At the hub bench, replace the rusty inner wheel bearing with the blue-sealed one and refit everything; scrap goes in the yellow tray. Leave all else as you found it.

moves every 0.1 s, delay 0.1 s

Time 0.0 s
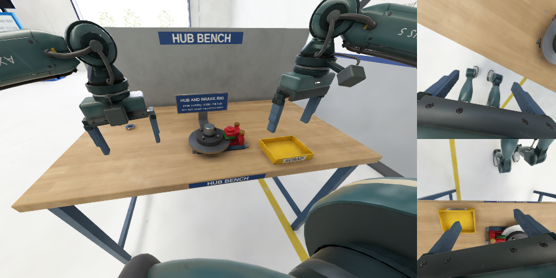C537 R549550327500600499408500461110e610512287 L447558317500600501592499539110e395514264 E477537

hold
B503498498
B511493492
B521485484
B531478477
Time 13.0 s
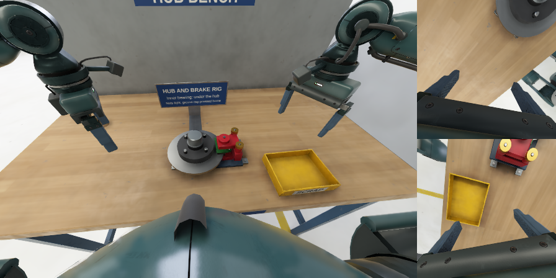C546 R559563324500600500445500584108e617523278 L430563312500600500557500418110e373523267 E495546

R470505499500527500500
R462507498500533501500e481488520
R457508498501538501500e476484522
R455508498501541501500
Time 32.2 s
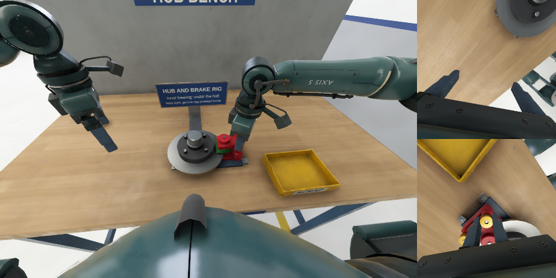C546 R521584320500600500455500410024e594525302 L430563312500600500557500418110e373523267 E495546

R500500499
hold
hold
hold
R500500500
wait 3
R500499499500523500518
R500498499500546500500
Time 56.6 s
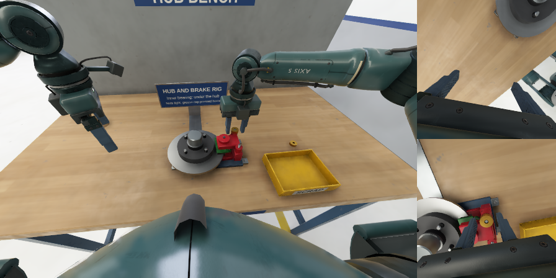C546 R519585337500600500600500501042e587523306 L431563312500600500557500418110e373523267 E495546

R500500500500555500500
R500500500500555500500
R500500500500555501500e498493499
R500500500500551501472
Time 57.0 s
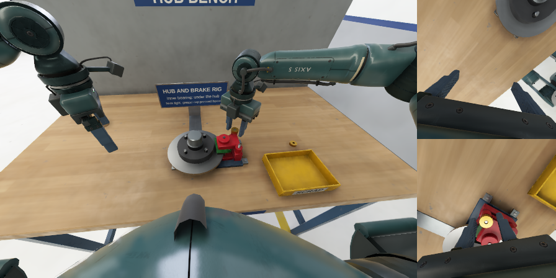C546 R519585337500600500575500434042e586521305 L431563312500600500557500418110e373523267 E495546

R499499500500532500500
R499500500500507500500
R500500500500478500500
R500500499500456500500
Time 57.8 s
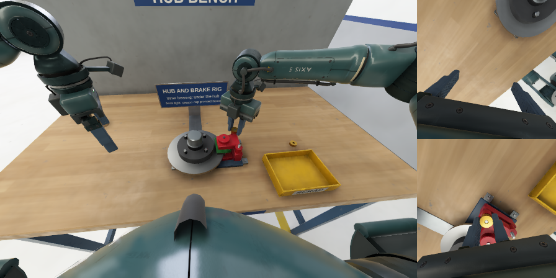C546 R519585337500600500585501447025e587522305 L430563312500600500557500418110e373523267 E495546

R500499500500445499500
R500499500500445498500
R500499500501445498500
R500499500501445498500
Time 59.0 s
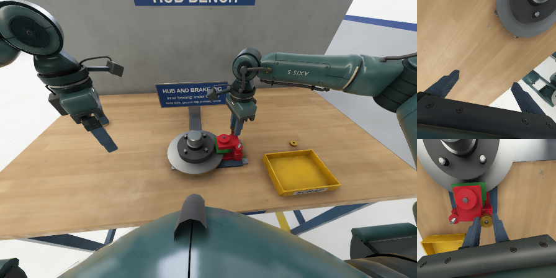C546 R519584337500600499463501593025e587527306 L431563312500600500557500418110e373523267 E495546

R500498499502445500500
R500498499501445500500
R500498499501445500500
R500498499501445500500
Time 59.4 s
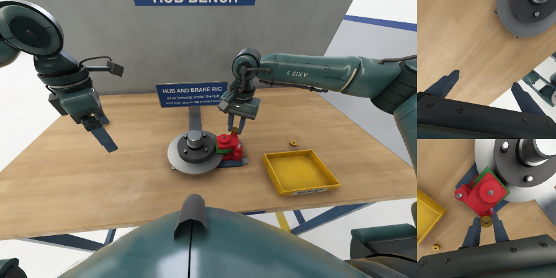C546 R519584337500600499406501535025e587529306 L431563312500600500557500418110e373523267 E495546

R500497499501444500500e502500499
R500497499501444500500
R500497499501445500500
R500497499500449500500
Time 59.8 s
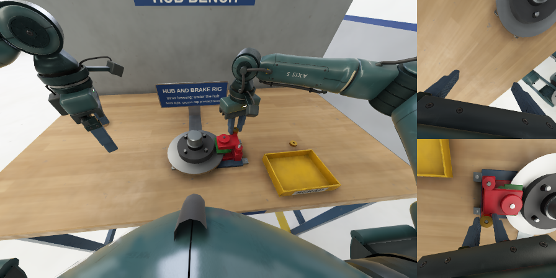C546 R519584337500600500412500453025e587530306 L431563312500600500557500418110e373523267 E495546

R500497499500468500500
hold
hold
hold
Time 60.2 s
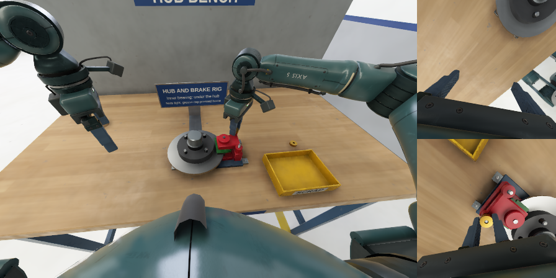C546 R519584337500600500444500417025e587531307 L431563312500600500557500418110e373523267 E495546

R500500499500500500500
hold
hold
hold
R500500500
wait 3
R500499499500522500517
R500498499500544501500
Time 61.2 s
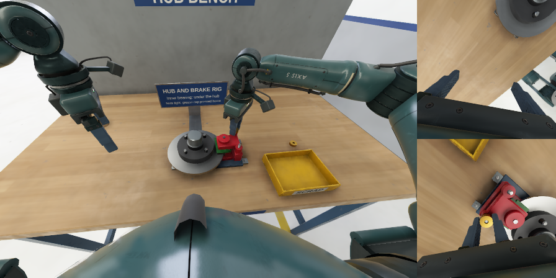C546 R519584338500600500445500417025e587531307 L431563312500600500557500418110e373523267 E495546

R500498499500551501500
R500499500500551500500
R500500500500552500500e501495499
R500500500500552500500
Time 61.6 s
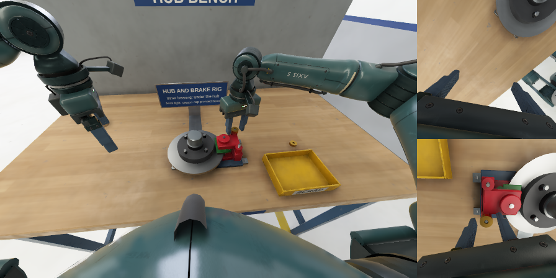C546 R519584337500600500404500473042e587531307 L430563312500600500557500418110e373523267 E495546

R500500500500552501500
R500501500500552501500
R501501500500551500500
R500500500500551500500e500493499
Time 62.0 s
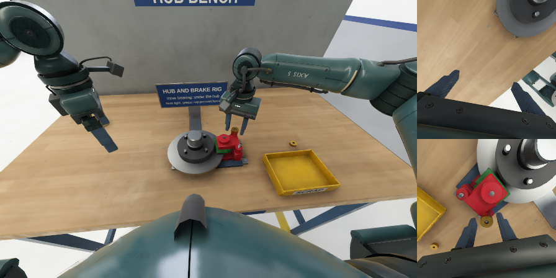C546 R519584337500600500409500541042e587529306 L431563312500600500557500418110e373523267 E495546

R500500501500552500500
R500500500500552501500
R500500500500551501500
R500500500500551501500
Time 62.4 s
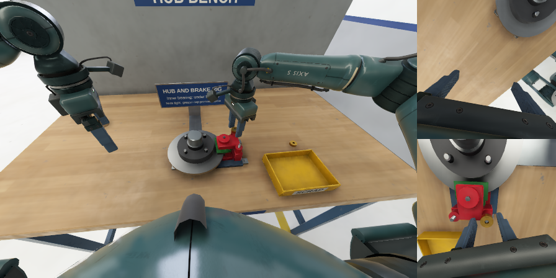C546 R519584337500600500474500597042e587527306 L431563312500600500557500418110e373523267 E495546

R500500500500552500500
R500500500500552500500
R500500500500551500500e500494499
R500500500500551501500
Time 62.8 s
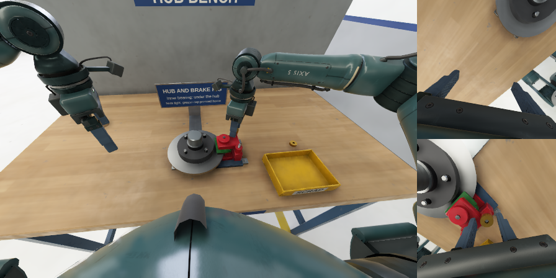C546 R519584337500600500550500587042e587527306 L431563312500600500557500418110e373523267 E495546

R500500500500552501500
R500500500500552500500
R500500500500552500500e500495499
R500501500500552501500
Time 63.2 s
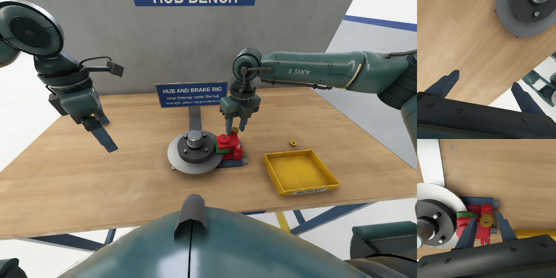C546 R519584337500600500596500526042e587525306 L430563312500600500557500418110e373523267 E495546

R500501500500551501500
R500500500500551500500e499493499
R500500500500552500500
R500500500500552501500
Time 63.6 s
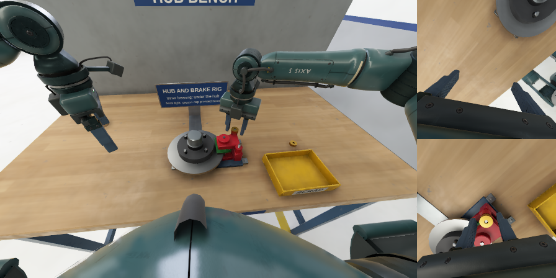C546 R519584337500600500591500459042e587523306 L430563312500600500557500418110e373523267 E495546

R500501500500551501500
R500500500500548500472
R500499500500530500500
R500500500500507500500
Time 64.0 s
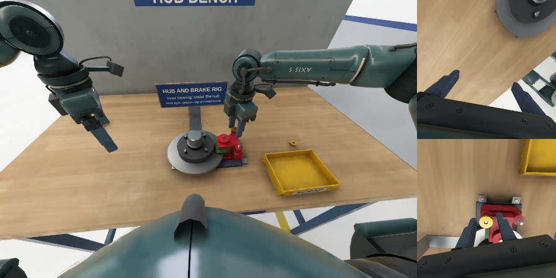C546 R519585337500600500528500404037e586521305 L430563312500600500557500418110e373523267 E495546

R500500500500479500500
R500500499499458499500e499502501
R500500499499450499500
R500500499500448499500
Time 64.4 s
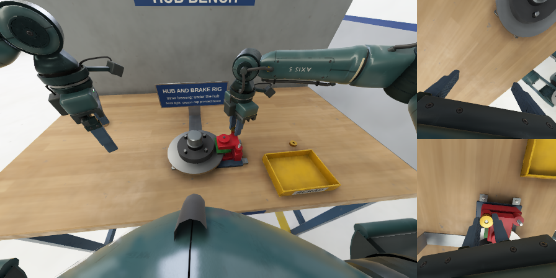C546 R519584337500600500550500413025e586522305 L431563312500600500557500418110e373523267 E495546

R500500499500448499500
R500500500500449499500
R500500500500449499500
R500500500500448498500e498500501
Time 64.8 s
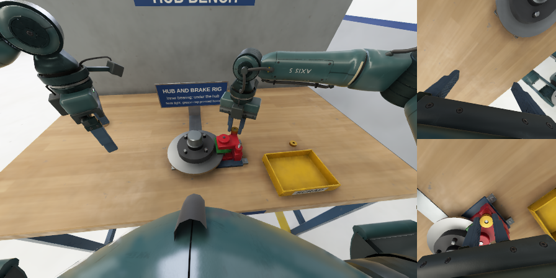C546 R519584337499600500596501473025e587524306 L430563312500600500557500418110e373523267 E495546

R500500500501448498500
R500499500501448498500
R500499500501448498500
R500499500501448498500
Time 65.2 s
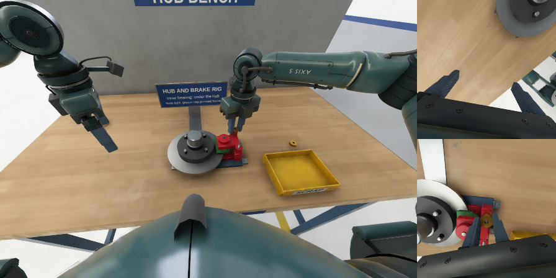C546 R519584337499600499587501550025e587525306 L430563312500600500557500418110e373523267 E495546

R500499499501448498500
R500499499502449498500
R500499499502449499500e500500500
R500499499502448499500
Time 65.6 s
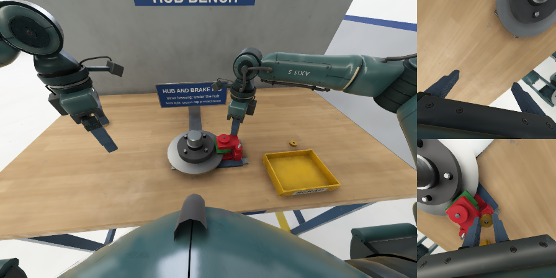C546 R519584337499600499536502593025e587528306 L430563312500600500557500418110e373523267 E495546

R500499499502448499500
R500499499502448499500
R500498499502448500500
R500498499502448500500e502500499
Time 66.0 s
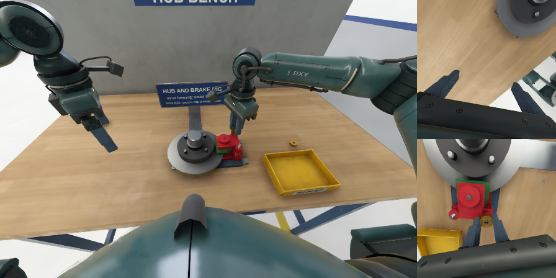C546 R519584337500600499451501587025e587529306 L431563312500600500557500418110e373523267 E495546

R500498499502448500500
R500498499501448500500
R500498499501448500500
R500498499501448500500
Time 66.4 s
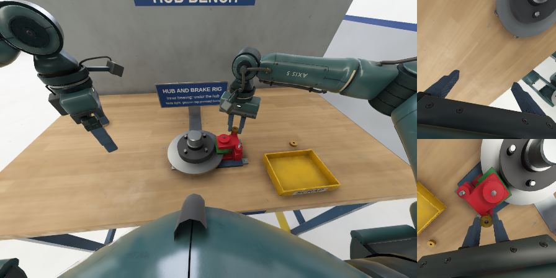C546 R519584337500600499407501536025e587530307 L431563312500600500557500418110e373523267 E495546

R500498499501449500500e502499499
R500500499500449500500
R500500499499448499500
R500500499500452499500
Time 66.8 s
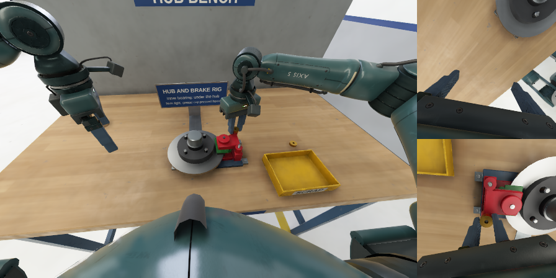C546 R519584337500600501413500451025e588531306 L431564312500600500557500418110e373523267 E495546

R500499499500470500500
hold
hold
hold
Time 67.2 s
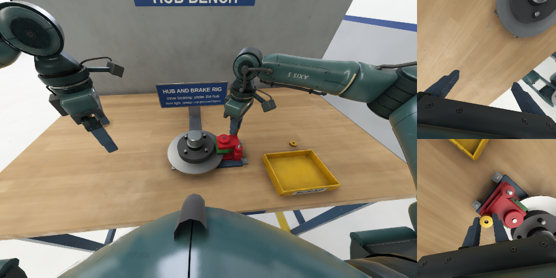C546 R519584337499600501445500417025e588532306 L431564312500600500557500418110e373523267 E495546

R500491500
R502481500500502499500
R508479503500510500500
R515484507500520500500
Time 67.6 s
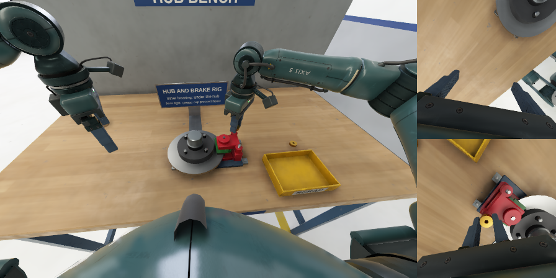C546 R519581337500600500444500417025e587530306 L430564312500600500557500418110e373523267 E495546

R524498512500532500500e513496492
R532512515500542500500e519502489
R538520517500549501500e521509488
R541522519500552501500e521509487
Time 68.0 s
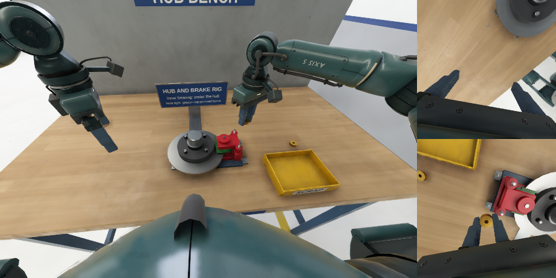C546 R529578342500600500413500451025e593528303 L431563312500600500557500418110e373523267 E495546

R542523520500553500500
R541523519500554500500
R541523518500554500500
R541522519501553500500
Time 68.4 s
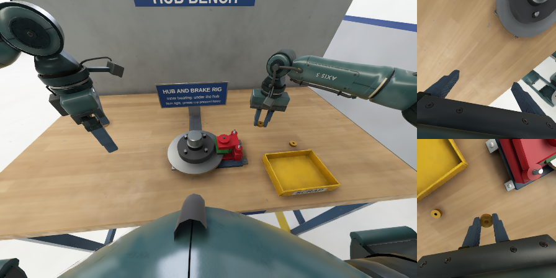C546 R547589351500600500404500529025e601533298 L431564312500600500557500418110e373523267 E495546

R540522518501552500500
R537520517500548500500
R529516513500539500500e502503497
R520513509501528500500
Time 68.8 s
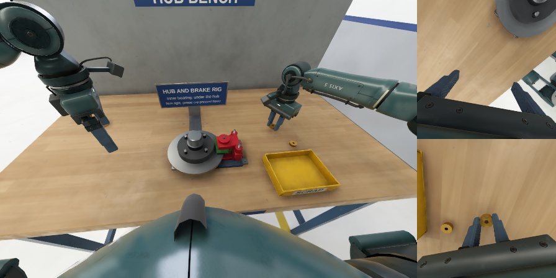C546 R562597358500600500446500584025e604538295 L431564312500600500557500418110e373523267 E495546

R510509505501516500500
R503508501500506500500
R500504500
R499503500500500500516
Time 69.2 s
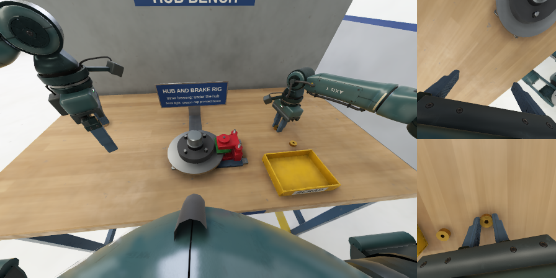C546 R570602361500600500480500598025e605538295 L430563312500600500557500418110e373523267 E495546

hold
hold
hold
hold
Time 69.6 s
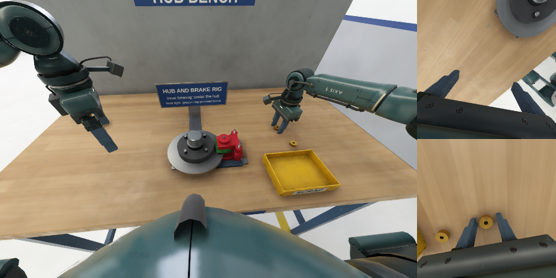C546 R570603361500600500480500598041e605538295 L431563312500600500557500418110e373523267 E495546

hold
hold
R499492499
R497483498
R488475494500501500500
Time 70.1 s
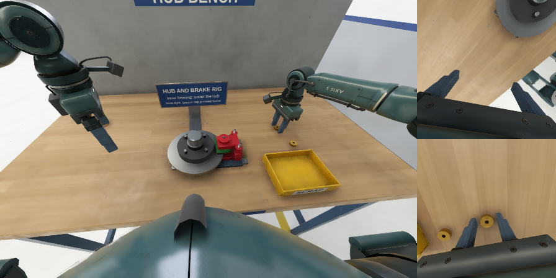C546 R569601361500600500480500598041e605538295 L430563312500600500557500418110e373523267 E495546

R478472488500501500534
R467475482500502500500
R461480478500503500500
R458483477500502500500
